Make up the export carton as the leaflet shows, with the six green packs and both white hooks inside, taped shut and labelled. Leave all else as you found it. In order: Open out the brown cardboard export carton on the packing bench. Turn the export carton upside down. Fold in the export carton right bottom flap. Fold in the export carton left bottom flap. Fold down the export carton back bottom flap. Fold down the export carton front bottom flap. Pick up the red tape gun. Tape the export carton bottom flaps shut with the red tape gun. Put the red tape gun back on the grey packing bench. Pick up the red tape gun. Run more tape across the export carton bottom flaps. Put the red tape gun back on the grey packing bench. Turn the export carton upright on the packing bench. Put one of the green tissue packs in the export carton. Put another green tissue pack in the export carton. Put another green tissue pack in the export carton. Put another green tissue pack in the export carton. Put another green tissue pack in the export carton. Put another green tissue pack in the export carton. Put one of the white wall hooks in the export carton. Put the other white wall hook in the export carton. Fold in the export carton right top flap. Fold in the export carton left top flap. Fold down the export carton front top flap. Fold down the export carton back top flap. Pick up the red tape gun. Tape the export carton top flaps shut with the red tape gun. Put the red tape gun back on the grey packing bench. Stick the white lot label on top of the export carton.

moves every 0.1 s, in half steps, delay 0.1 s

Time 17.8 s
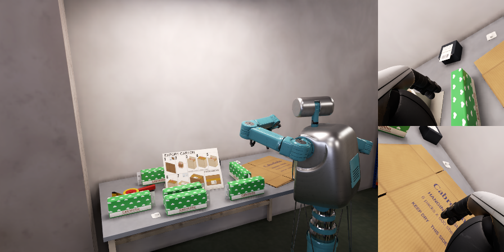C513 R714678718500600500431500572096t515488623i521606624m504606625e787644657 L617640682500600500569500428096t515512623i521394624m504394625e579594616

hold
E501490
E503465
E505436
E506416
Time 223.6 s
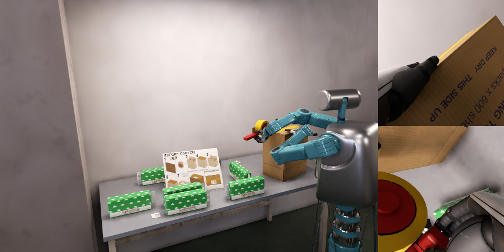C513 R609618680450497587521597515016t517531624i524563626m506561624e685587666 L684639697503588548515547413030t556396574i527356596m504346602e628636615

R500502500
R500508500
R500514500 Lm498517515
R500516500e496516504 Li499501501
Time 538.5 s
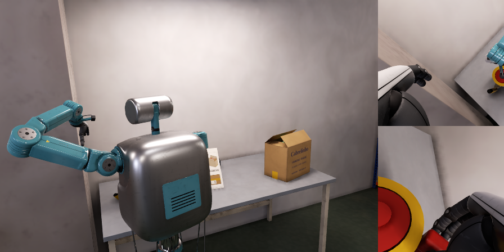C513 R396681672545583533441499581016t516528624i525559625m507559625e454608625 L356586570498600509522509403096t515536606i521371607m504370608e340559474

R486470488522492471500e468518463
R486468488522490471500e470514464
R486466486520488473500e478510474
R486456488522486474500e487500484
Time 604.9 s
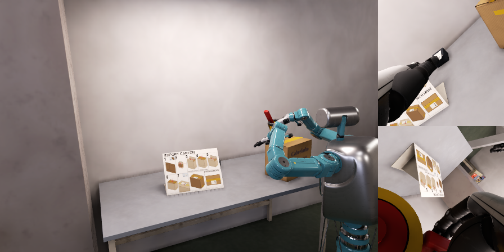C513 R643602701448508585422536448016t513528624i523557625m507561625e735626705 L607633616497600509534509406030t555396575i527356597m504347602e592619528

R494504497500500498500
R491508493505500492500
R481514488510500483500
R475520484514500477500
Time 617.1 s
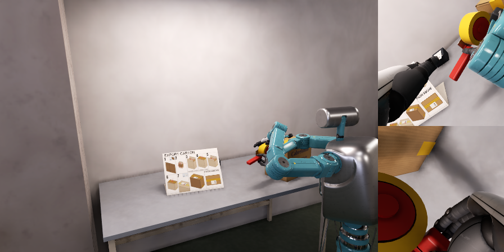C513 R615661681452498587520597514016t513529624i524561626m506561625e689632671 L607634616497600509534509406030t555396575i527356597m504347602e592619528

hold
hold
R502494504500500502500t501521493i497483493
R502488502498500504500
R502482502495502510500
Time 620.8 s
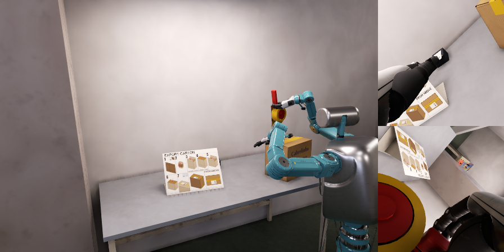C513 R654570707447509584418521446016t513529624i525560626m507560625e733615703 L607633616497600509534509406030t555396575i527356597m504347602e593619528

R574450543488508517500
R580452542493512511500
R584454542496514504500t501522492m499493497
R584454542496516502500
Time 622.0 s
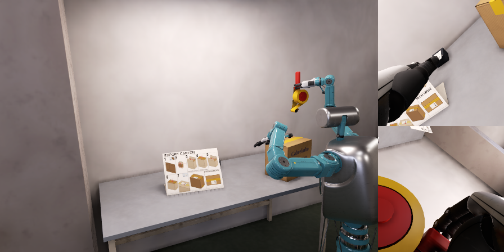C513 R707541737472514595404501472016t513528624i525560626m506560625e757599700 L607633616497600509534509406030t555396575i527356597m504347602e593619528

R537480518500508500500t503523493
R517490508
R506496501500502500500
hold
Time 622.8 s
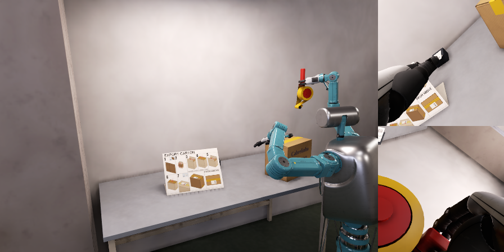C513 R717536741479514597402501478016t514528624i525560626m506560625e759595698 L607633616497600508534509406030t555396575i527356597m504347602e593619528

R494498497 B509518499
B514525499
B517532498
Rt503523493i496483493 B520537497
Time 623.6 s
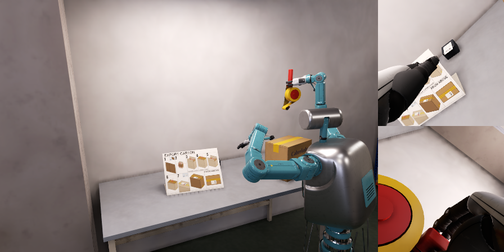C513 R687536734480514597402501479016t515528624i525560626m506560625e732595691 L576633610497600508533509406030t555396575i527356597m504347602e563619523

B531558497
R498498500498500500500 B532560496
B532560496
B532560496
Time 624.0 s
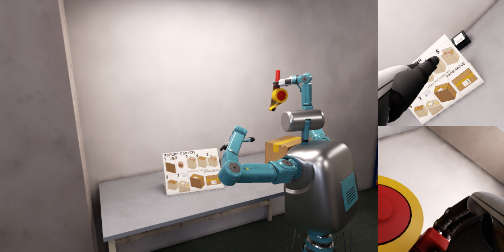C513 R659536728481515597402500480016t515528624i525560626m506559624e704595685 L547633606497600509532509406030t555396575i527356597m504347602e534619518

Rt503524492m500495498 B532560496
B531558497
B530556497
B528552497
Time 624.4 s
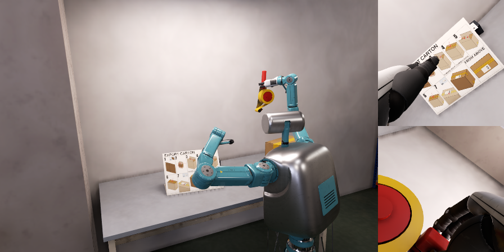C513 R631536723482515597402500481016t516528624i525560626m506559625e676595679 L518634601497600509531509405030t555396575i527356597m504347602e504619514

B526548497
B523543497
B520538497
B517532498
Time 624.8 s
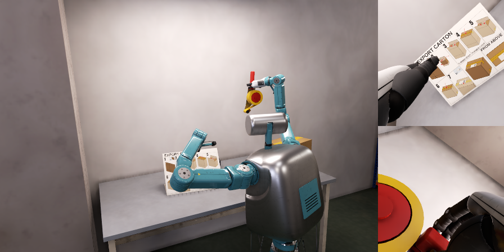C513 R610536718483515597402500482016t516528624i525560626m506559625e653595674 L495634598497600509530509405030t555396575i527356597m504347602e479619511

B513525499
B510518499
B506511499
B502505500
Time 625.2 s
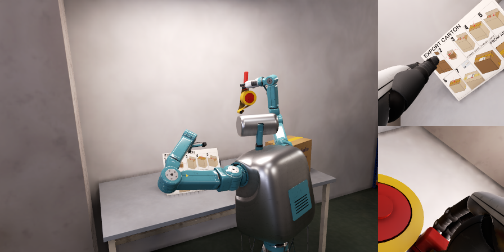C513 R599536716483515597401500483016t516528624i525560626m506559625e640595671 L484634597497600509529509405030t555396575i527356597m504347602e466619509

B502505500
B504510499
B508518499
B511525499
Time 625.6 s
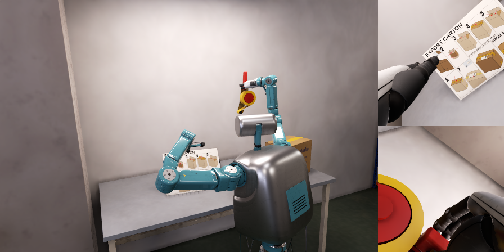C513 R597536716483515597401500483016t516528624i525560626m506559625e637595671 L481633596497600509529509405030t555396575i527356597m504347602e462619509

B515532499
B517539498
B519544497
B522549497
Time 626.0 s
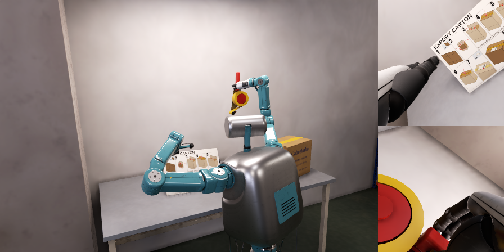C513 R581536712484515598401500483016t516528624i525560626m506559625e623595667 L465633593497600509529509405030t555396575i527356597m504347602e448619506

B524553498
B525557497
B526560497
B527562497
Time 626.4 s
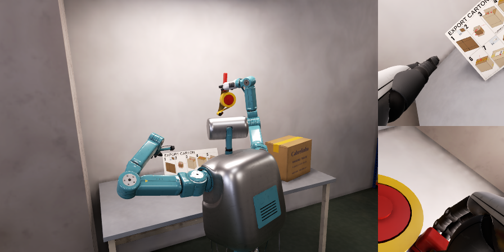C513 R556536705485515598401500484016t516528624i525560626m506559625e599595661 L439633587497600509528509404030t555396575i527356597m504347602e422619501

B528562497
B528563497
B528562497
B527561497
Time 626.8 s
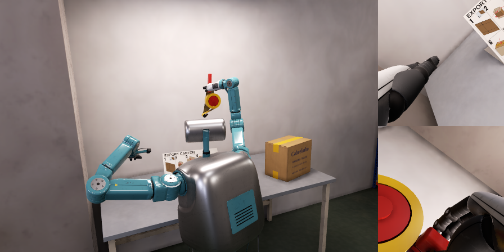C513 R528536699485515598401500485016t516528624i525560626m506559625e570595653 L410633582497600509527509404030t555396575i527356597m504347602e392619495

B526559497
B524556497
B523552497
B521547497
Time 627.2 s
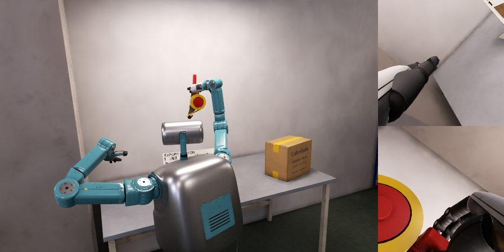C513 R501536692486515598401500486016t516528624i525560626m506559625e543595646 L382634576497600509526509404030t555396575i527356597m504347602e363619490

Ri496482492m500496499 B519542498
B516536498
B513529498
B510523499
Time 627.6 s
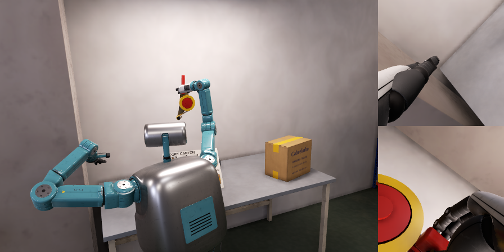C513 R483536688487515598401500487016t516528624i525560626m507560625e524595642 L363634573498600509525509404030t555396575i527356597m504347602e343619487

B507516500
B504509500
hold
hold
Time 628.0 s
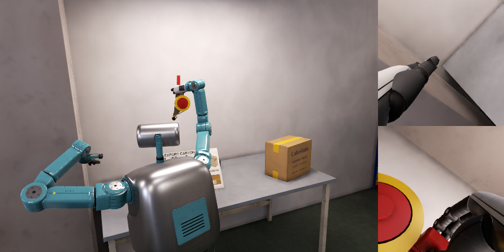C513 R477536687487515598401500487016t516528624i525560626m507559625e516595640 L357634572498600509525509404030t555396575i527356597m504347602e334619485

hold
hold
hold
hold
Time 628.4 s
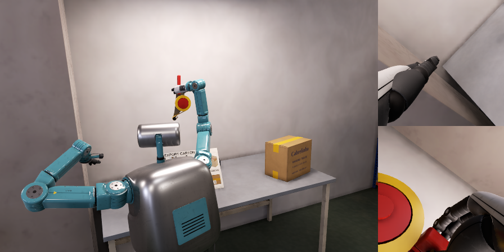C513 R477536687487515598401500487016t516528624i525560626m507560625e516595640 L357633572497600509525509404030t555396575i527356597m504347602e335619485

hold
R488508496500502500500
R472520494500506500500
R452536492500510498500
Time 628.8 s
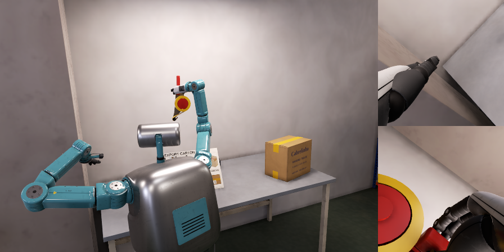C513 R476538686488515598401500488016t516528624i525559626m507560625e516595641 L357633572497600509525509404030t555396575i527356597m504347602e334619485

R436548488500512498500
R424558484500514498500
R418562482498514498500
R416564482498516500500
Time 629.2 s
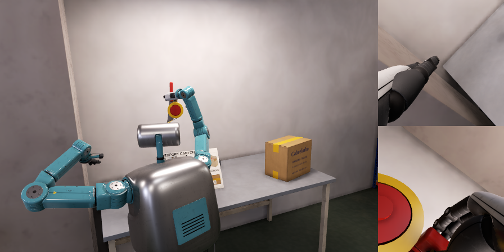C513 R462549684498515599400501498016t516528624i525559626m507560625e512602644 L357633572497600509525509404030t555396575i527356597m504347602e334619485

R416564484500516500500
R416564484500514498500
R418564484498514498500
R418564484498516498500
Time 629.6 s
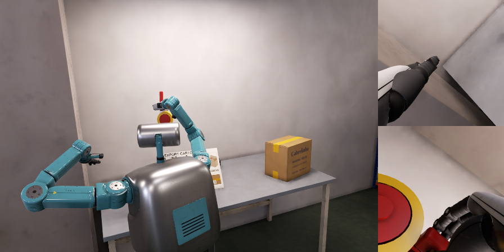C513 R444563680510515598400501510016t516528624i525560626m507559625e503608647 L357633572497600509525509404030t555396575i527356597m504347602e334619485

R416564484498516498500
R416562482500516498500
R418562484500516500500
R418564484500516500500
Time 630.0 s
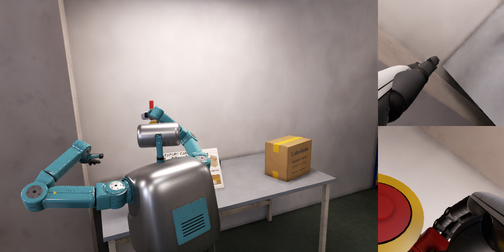C513 R427577676522516596402502522016t516528624i525560626m507559625e490612646 L357633572497600509525509404030t555396575i527356597m504347602e334619485

R418564484498514498500
R418564484498514498500
R418564484500516498500
R416564484500516498500
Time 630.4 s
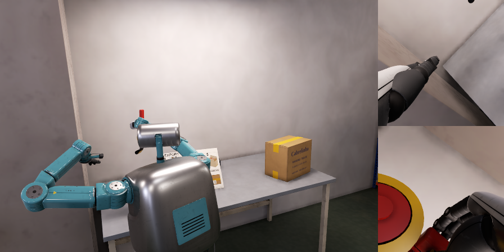C513 R409591673533517593406503533016t516528624i525560626m507559625e475616642 L357633572497600509525509404030t555396575i527356597m504347602e334619486

R418564484500514500500
R422560484500514500500
R430554486500512498500e438500454
R446540488498508498500e458488462
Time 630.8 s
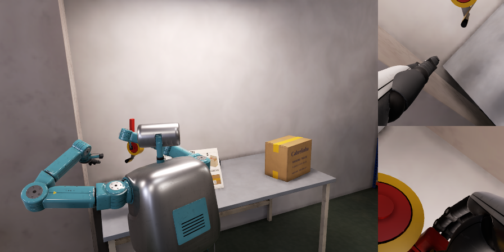C513 R393605669544516588410503544016t516528624i525560626m507559625e458620633 L357633572497600509525509404030t555396575i527356597m504347602e334619486

R466524492498506500500e474484472
R486510496e488490486
R496502500e500496498
hold
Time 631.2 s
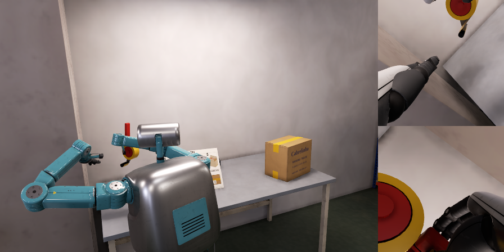C513 R386610668548517586412504548016t516528624i525560626m507559625e452618627 L357633572497600509525509404030t555396575i527356597m504347602e334619485

hold
hold
hold
hold
hold
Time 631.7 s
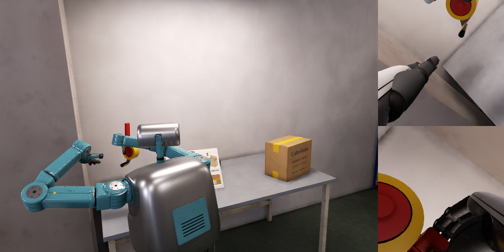C513 R386610668548517586412504548016t516528624i525560626m507559625e452618627 L357633572497600509525509404030t555396575i527356597m504347602e334619485

hold
R502510500498502500500e500496500
R502528500496504500500e504498502
R504552502494508502500e502500502
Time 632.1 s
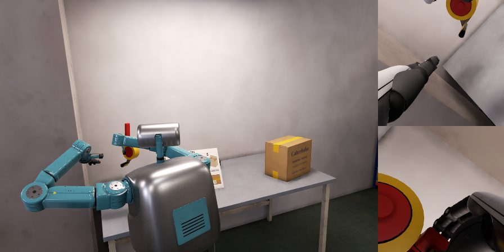C513 R386611668548517586412504548016t516528624i525560626m507559625e452618627 L357633572497600509525509404030t555396575i527356597m504347602e334619485

R504572502490510504500t501525491i495482493e500506502
R504584504488512504500e498516500
R504592504486512504500e494532500
R504594502486512504500e492542498
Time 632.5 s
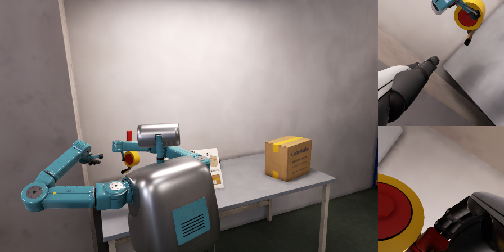C513 R387626669553523581416505554016t516529624i523561626m507560625e452620628 L357633572497600509525509404030t555396575i527356597m504347602e334619486

R506594502486512504500e494546498
R506586504486514506500
R506580506486516510500t501523492i498482493
R508572506484520514500
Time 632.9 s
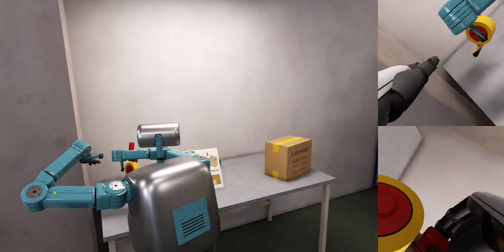C513 R389646669560533573421508561016t516529624i522561626m507560625e450629627 L357633572497600509525509404030t555396575i527356597m504347602e334619485

R510564506482522516500e492520490
R510556508482522518500e496508492
R510550508482522520500e498510494
R512546508482520522500e506510504
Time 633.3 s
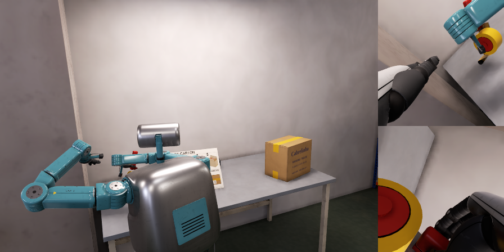C513 R391662671566548558431507572016t516529624i522561626m507560625e448634625 L357633572497600509525509404030t555396575i527356597m504347602e334619485

R514542508482518524500e516504514
R516534510482516528500t500523492e526498526
R516530508480512530500e536500534
R516530510480510530500e540506536
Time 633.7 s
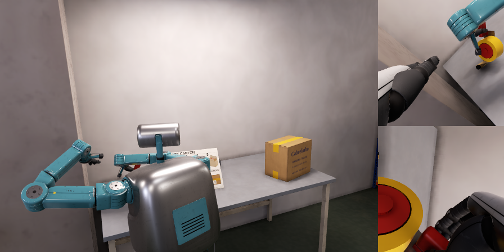C513 R394672672562567541440506580016t517529624i522561626m507559625e451636628 L357633572497600509525509404030t555396575i527356597m504347602e334619485

R516534510480510528500
R516536508482510528500t498524491
R514538506482508530500
R516542508482506530500
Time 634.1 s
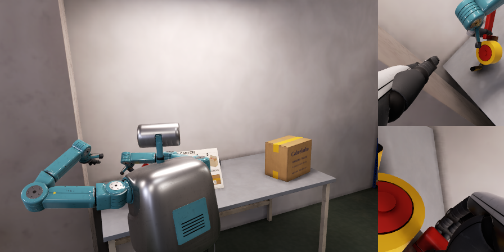C513 R397680673548584527446504584017t517528624i522561626m507559625e460639635 L357634572498600509525509404030t555396575i527356597m504347602e334619485

R516546508482506530500
R514546506482506532500
R514546506484504532500
R514550506484502530500
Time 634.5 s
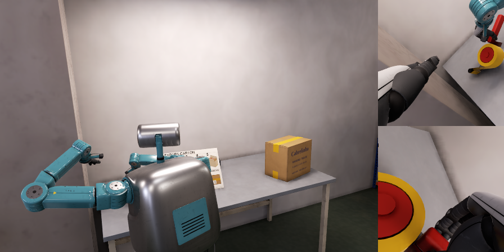C513 R399690674527595513449503586017t515528624i522561626m507559625e472647641 L357633572498600509525509404030t555396575i527356597m504347602e334619485

R514552506484502530500
R510548504486500528500
R510542504488500526500i499484494m500495498
R506536502490500520500
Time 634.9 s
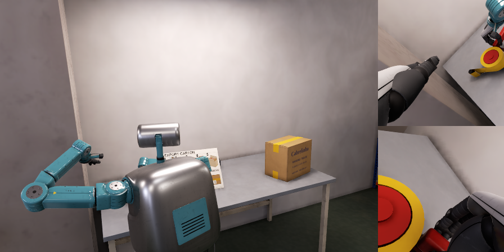C513 R401701675505600502450501586016t513528624i522560626m507560625e484656642 L357633572498600509525509404030t555396575i527356597m504347602e334619485

R504528502492500514500
R502518502494500510500
R502510500496500506500
hold
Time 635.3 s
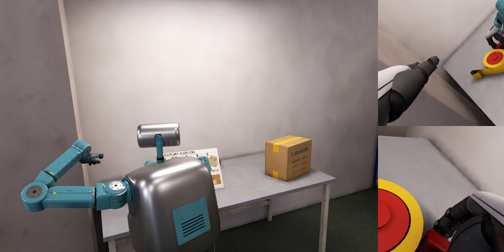C513 R401707675492600496450500587016t512529624i524559626m507561626e490662642 L357633572497600509525509404030t555396575i527356597m504347602e334619485

R502500500500498500500t504523492m499493497
hold
hold
hold
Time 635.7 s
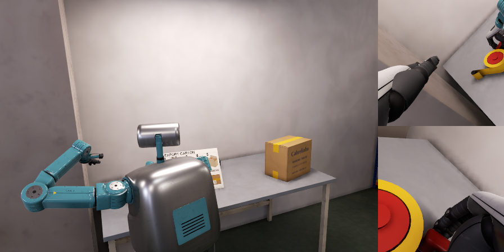C513 R402708675491600496449499586016t512529624i524559626m507561626e491662642 L357633572497600509525509404030t555396575i527356597m504347602e334619485

hold
R500500500t505523492
hold
R500500500
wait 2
R500500500t503512497i499492498m499496499
Rt500499500i500499500m500499500
Ri500501500m500501500
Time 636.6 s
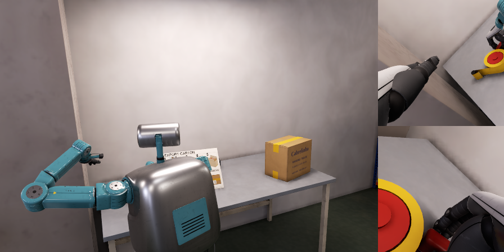C513 R402708676491600496449499586017t513528624i524560626m507561626e491662642 L357633572497600509525509404030t555396575i527356597m504347602e334619485

Rt500499500i500502500m500502500
Rt500499500i500502500m500503500
Rt500498500i500503500m500503500
Rt501493499i500510499m500509499
Rt502489500i500515499m500513499
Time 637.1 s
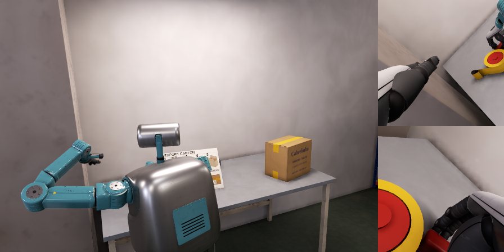C513 R401708676491600496449499586023t512525624i524563626m507564626e490662642 L357633572497600509525509404030t555396575i527356597m504347602e334619485

Rt502488500i500515500m500514500
Rt501493500
Rt501498500
hold
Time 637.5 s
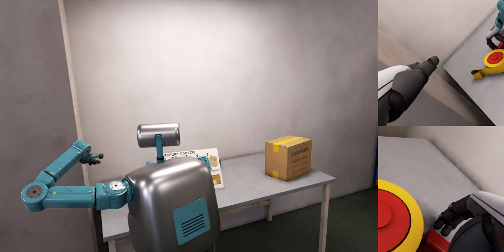C513 R402708676491600496449500586051t514513624i524579626m507579626e490662642 L357633572497600509525509404030t555396575i527356597m504347602e334619485

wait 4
R500490500
R500476500
R500454500
R500436500
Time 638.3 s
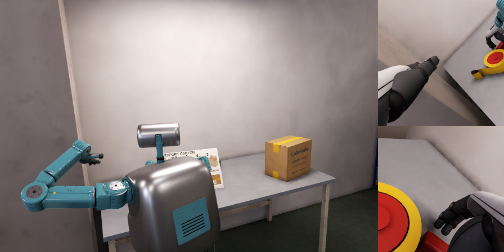C513 R402706675491600496449499586052t515514624i524580626m507580626e490661642 L357633572497600509525509404030t555396575i527356597m504347602e334619485

R500418500
R500406498500500500500
R508398494
R518400490502496500500e512452516
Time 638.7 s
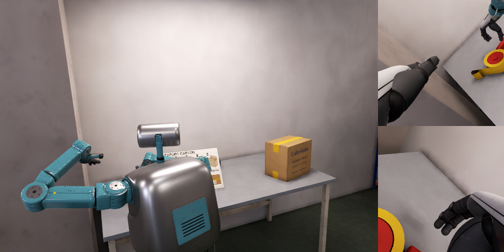C513 R402689675491600496449499586052t515514624i524580626m507580626e490655645 L357633572497600509525509404030t555396575i527356597m504347602e334619485

R532402482502492500500e526452516
R544406474502490498500
R550410468502490498500
R552412468502488498500
